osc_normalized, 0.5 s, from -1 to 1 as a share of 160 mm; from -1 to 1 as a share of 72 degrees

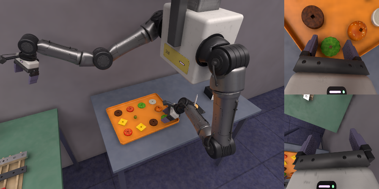R 768 -290 389, 44 -8 -89, 51 -80 33, 94. L 77 -38 26, 53 -40 -74, -60 -80 0, 73. Base. Camera 525 584 846, -32 -70 -64, -91 41 0

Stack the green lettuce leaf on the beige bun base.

[0.000, 0.000, 0.000, 0.000, 0.000, 0.000, -1.00, 0.000, 0.000, 0.001, 0.000, 0.000, 0.000, 0.01, 0.000, 0.000, 0.000]
